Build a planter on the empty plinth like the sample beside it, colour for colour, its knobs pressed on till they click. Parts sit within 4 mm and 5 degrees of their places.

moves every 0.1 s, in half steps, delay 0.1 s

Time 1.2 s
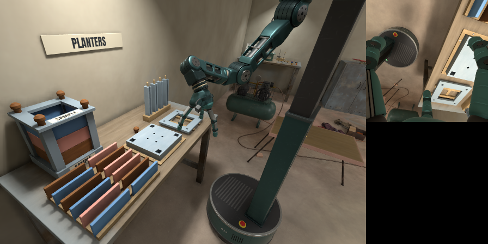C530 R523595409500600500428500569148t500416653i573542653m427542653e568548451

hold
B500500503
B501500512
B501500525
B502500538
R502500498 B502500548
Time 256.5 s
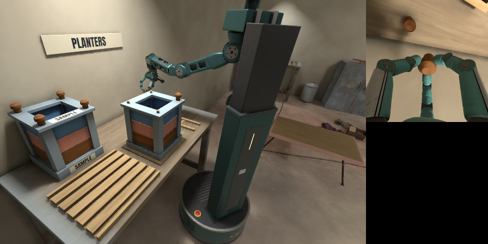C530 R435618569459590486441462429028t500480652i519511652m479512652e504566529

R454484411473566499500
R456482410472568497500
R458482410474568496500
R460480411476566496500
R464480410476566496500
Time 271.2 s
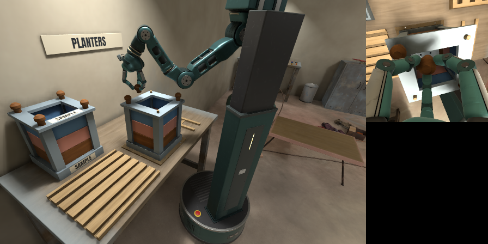C530 R450571455503598521590489541028t500479652i518511652m479512652e506562465

R574496404488460518500i481491490
R585506420481454515500i481491490
R587514444477452508500i481491490
R578522465476452502500i481491490
R553532482481466499500i481491490
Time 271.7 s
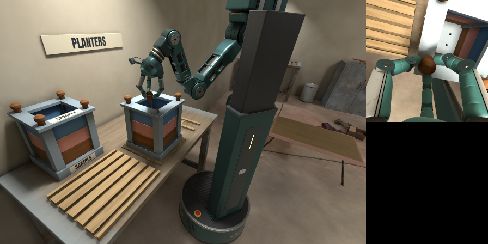C530 R470571430482598506568507573028t500479652i518511652m479512652e521572458

R527536493488482495500i481491490
R510524497495492495500i481491490
Ri481491490
Ri481491490m519490490
Ri481491490
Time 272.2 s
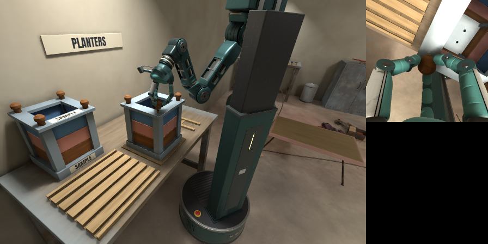C530 R478578427484598494554514583028t500479652i518511652m479512652e527579463

Ri481491490
Ri481491490
R499500502i481491490
Ri481491490
Ri481491490
Ri481491490
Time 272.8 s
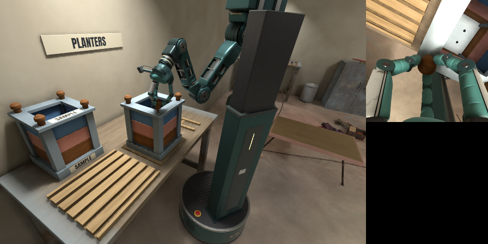C530 R478578428484599494554514583028t500479652i518511652m480512652e527579464

Ri481491490
Ri481491490
R500502500498500499500t500521489i472486482m528484483
R500506500495500495500t500528483i464481473m535480474
R501510502494500493500t500529483i464481472m536480473
R501512502i464481473
R500512500i464481473
R502512499i464481473
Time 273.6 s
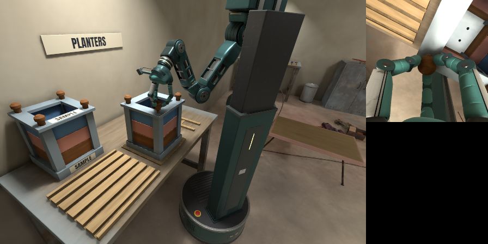C530 R478579428487599490555515582026t500480651i518510652m480512652e527580465

R502510499i464481473m536480473
R500512500i464481473
R500512500i464481473
R500512500i464481473
R500512500i464481473
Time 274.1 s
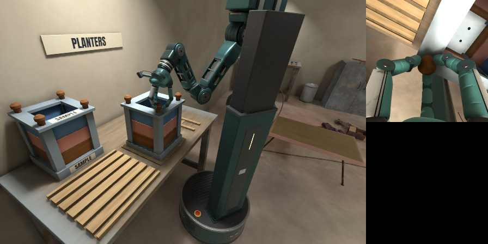C530 R478583428487599490555515582026t500480651i518510652m480512652e529581466

R500512500i464481473
R500516500i464482473
R500522500i464482473
R500524500i464482473
hold
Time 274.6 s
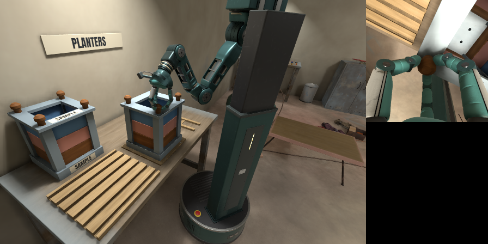C530 R478584428486599490554516582026t500480651i518510651m480511651e530582467

hold
R500508500t500521489i474485483m526485484
R502496501t500506498i491495497m509495497
R500494500t500499500i500500501m500500501
R502488501t500499500i501500500m499500500
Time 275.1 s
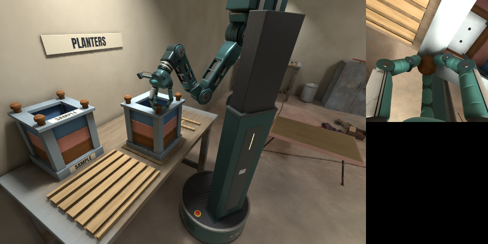C530 R478583428487599491554515583027t500479652i518510651m480512652e530582467

R502474501t500499499i501501499m499501499
R498456501501500502500t500499499i501501499m499501499
R476448502515504509500t500494500i506503500m495503500
R448448507529506515500t500490501i509505501m492504501
R421460521539500515500t500491501i508505501
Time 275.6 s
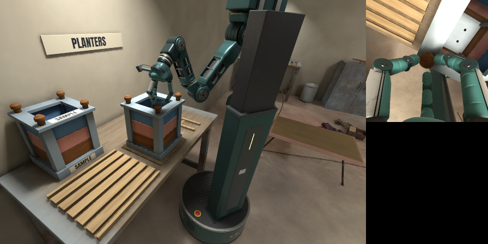C530 R476575428484599495555513582034t500475651i521512652m477513652e524577462

R403474540542494510500
R400486559538486504500
R406494576531478500500t500499500
R413502587527472499500t500499500i501501500
R421510593523468500500
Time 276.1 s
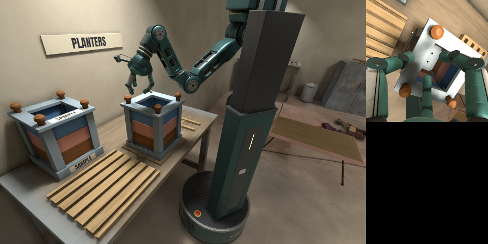C530 R451568441476593527547487587050t500466652i529517652m471517652e510563460

R431516599521466501500
R440522602521464503500
R449528604522462507500
R457532606523458509500
R467538610527454509500
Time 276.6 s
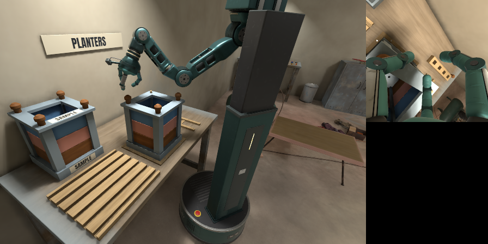C530 R432573469464586537518468593052t500466652i530517652m471517652e504562474

R477540611530452513500
R490544612533448514500
R500546612537444513500
R508546611538442511500
R516544609539442506500
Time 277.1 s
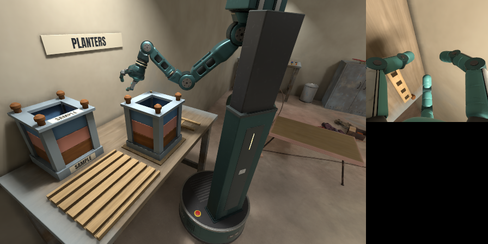C530 R426584500438570536480442579052t500466652i530517652m471517652e512572491

R523544606542444502500
R528542600543444497500
R533540595541444491500
R538538589542444487500
R545538585543444483500
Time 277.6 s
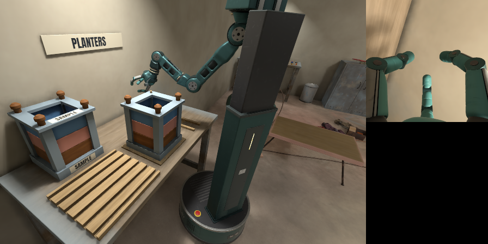C530 R432596529422559521449420532052t500466652i530517652m471517652e524580504

R548538582540446479500
R549538578540448477500
R551538578539446475500
R553540575539446473500
R551540576538446471500
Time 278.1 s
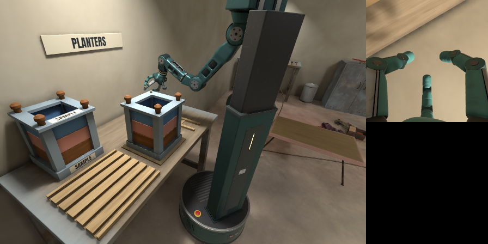C530 R446607551428569505433432471052t500466652i530517652m471517652e529580512

R553542575536446470500
R552542573533448469500
R552546573533448467500
R552548573533446467500
R550550572532448465500
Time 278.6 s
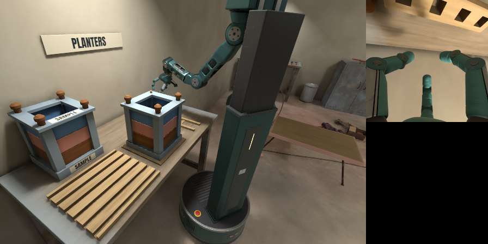C530 R461619572450586498447467422052t500466652i530517652m471517652e531579519

R547554568530450465500
R541558564528454466500
R535558555525460469500
R523550540519470477500
R510542524511482487500
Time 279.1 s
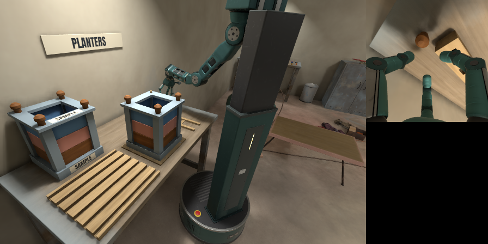C530 R475635591480598506484503401052t500466652i530517652m471517652e532577525

R503524510507492494500
R501506502
hold
hold
R494518500t500503500i498499500m502499500
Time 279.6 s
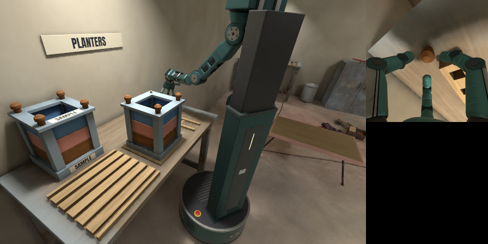C530 R476641594486598510493509401052t500466652i530517652m471517652e531576526

R490538501t500505500i496498500m504498500
R490542503
R493536504t500505500i496498500m504498500
R496524501t500505500i496498500m504498500
R498510501t500505500i496498500m504498500
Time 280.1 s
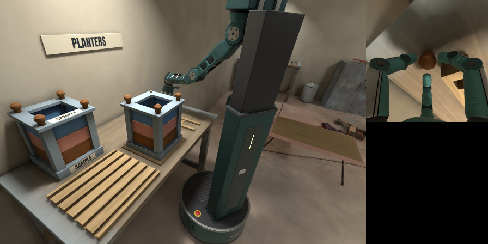C530 R475649595486599510493509401043t500471652i526515652m474515652e527571529

R500502500t500505500i496498500m504498500
Rt500505500i496498500m504498500
Rt500505500i496498500m504498500
Rt500501500i498499500m504498500
Rt500503499i495497498m505497498
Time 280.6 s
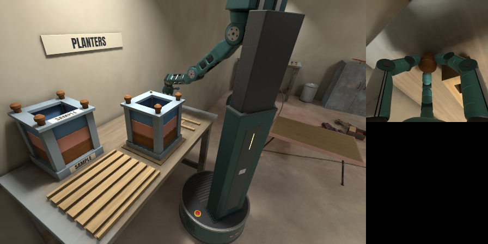C530 R474650595486598510493509401031t500477653i521512653m479512653e526570530

R500502500t500509496i488493494m512493494
Rt500515493i481489490m518490490
Rt500515493i481489490m518489490
R500496500
R500480500
R499460498500498500500
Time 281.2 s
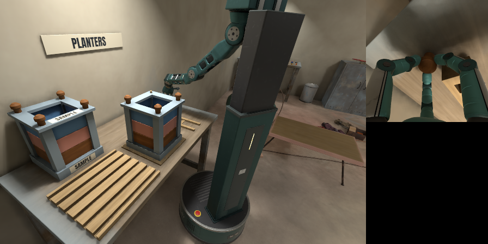C530 R474650595486598510493509401028t500479652i520512652m481511652e526570529

R500438484501490498500
R499422465501480498500
R495418439501472496500
R491420420501466496500
R488426406499462496500
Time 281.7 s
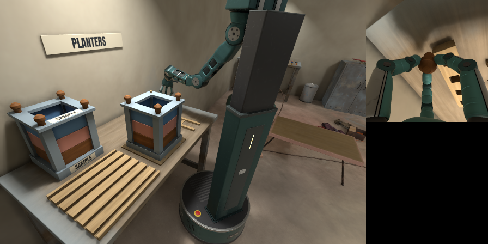C530 R474631585486599509510510401028t500479652i520512652m481511652e533579521

R486430400499462496500
R484432399499462498500
R484436399499462498500
R484436399499462498500
R483436397498462499500
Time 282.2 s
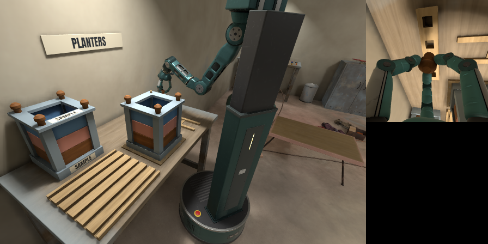C530 R470612557486599505544511411028t500479652i520512652m481511652e537585509

R483438397498462499500
R483438397498460501500
R483436397498460501500
R483436397496462501500
R481438395496462501500
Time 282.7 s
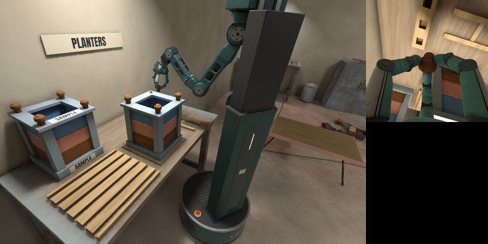C530 R466594529485599499573511433028t500479652i520512652m481511652e533585502

R481438395496460501500
R483438395496460501500
R485442396496462501500
R488452406496464501500
R491466418494470500500
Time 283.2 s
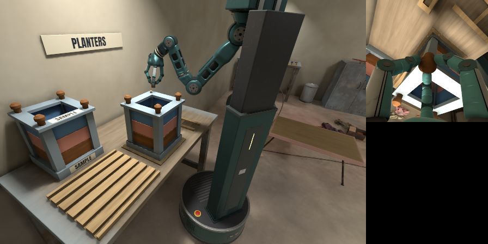C530 R461578500485599492592511463028t500479652i520512652m481511652e522580495

R496490443496480499500
R498512468497488497500
R498512486
hold
hold
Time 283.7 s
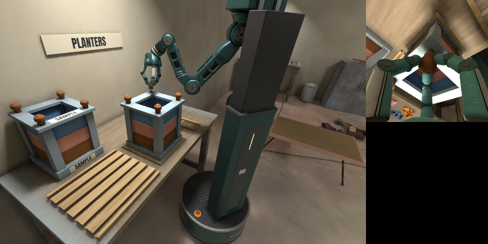C530 R460577489488598487597509476028t500479652i520512652m481511652e519578491

R501502502t500517491i478487487m522487487
R501506502t500527485i468481477m532481477
R501510502502500499500t500529483i465479474m535479473
R501510502t500529483i465479474
R500510500m535479473
R500512500
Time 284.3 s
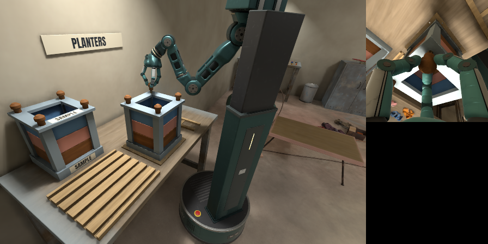C530 R461579489488599488597508476026t500480651i519511652m481511652e520579491

R500512500
R500510500
R500510500
R500512500
R500512500
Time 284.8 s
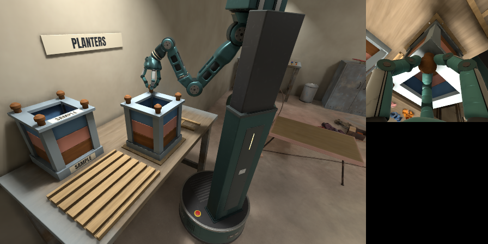C530 R460582489488599488597508476026t500480651i519511652m481511652e522580490

R500510500
R500514500
R500518500
R498522501
R498524501
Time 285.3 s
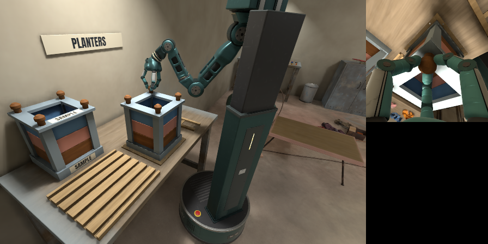C530 R460583489487598488597510476026t500480651i519511651m481511651e524581490

R500524500
hold
hold
R501510502t500515493i480489490m520489490
R501498502t500499500i499500500m501500500
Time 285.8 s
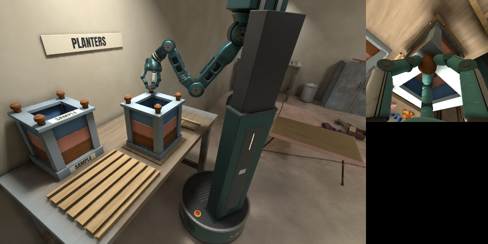C530 R460583489487598488597510476026t500480651i519511651m481511651e524581490

R499496502i501500500m499500500
R501490502t500499500m499500500
R502474501500500500500t500499499i501500499m499500499
R499458502t500498499i501501499m499501499
R475448508t500490500i508505500m493504500
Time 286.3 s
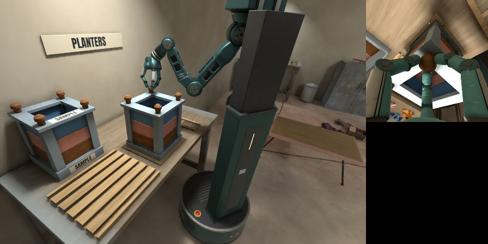C530 R460581489489599488597508476031t500478652i521512651m479512652e521580490

R448446516501500498500t500485501i513507501m488507501
R430448518t500485501i512507501m488507501
R426452517500500500500
R442460515
R462468512
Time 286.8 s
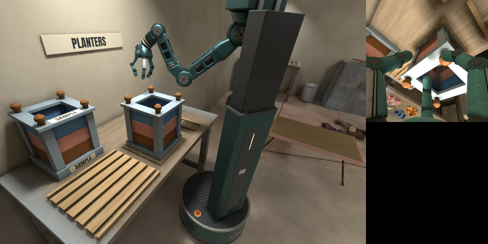C530 R447567493490599489597507476060t500461652i533519652m467519652e506566493

R481482505
R494494502499500502500
hold
hold
hold
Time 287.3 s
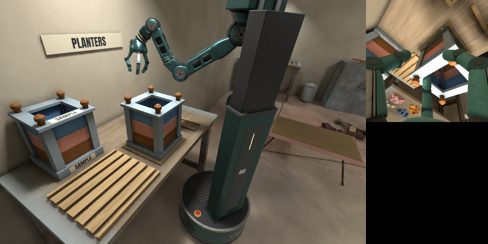C530 R441562495489599488597508476063t500460652i534520652m465520652e502561494

hold
R501500498
hold
hold
hold
hold
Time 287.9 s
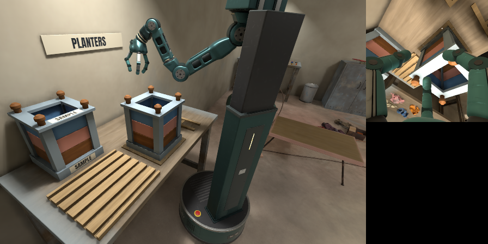C530 R441562494489599488597508476063t500460652i534520652m465520652e502561494

hold
hold
hold
hold
hold
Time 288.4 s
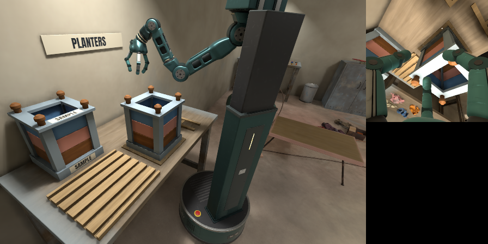C530 R441562494489599488597508476063t500460652i534520652m465520652e502561494

done
